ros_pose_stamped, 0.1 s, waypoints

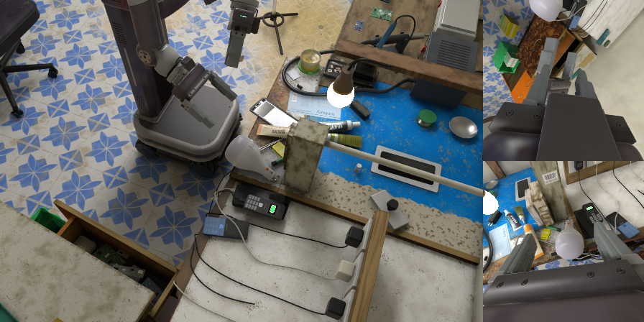R 406 -460 950, 86 -14 -49, -17 -99 -1, 94. L 403 -375 1038, 4 -69 -72, 38 -66 65, 44. Camera 702 -1070 1771, -19 50 -85, 93 37 1
right_pose: {position: {x: 0.4059, y: -0.4600, z: 0.9496}, orientation: {x: 0.859, y: -0.075, z: 0.505, w: 0.036}}
right_gripper: {position: 0.0940}
left_pose: {position: {x: 0.4026, y: -0.3748, z: 1.0381}, orientation: {x: 0.909, y: 0.189, z: -0.054, w: 0.368}}
left_gripper: {position: 0.0443}

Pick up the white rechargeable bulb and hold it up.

right_pose: {position: {x: 0.4060, y: -0.4603, z: 0.9299}, orientation: {x: 0.860, y: -0.071, z: 0.504, w: 0.036}}
left_pose: {position: {x: 0.4028, y: -0.3743, z: 1.0192}, orientation: {x: 0.911, y: 0.185, z: -0.048, w: 0.365}}
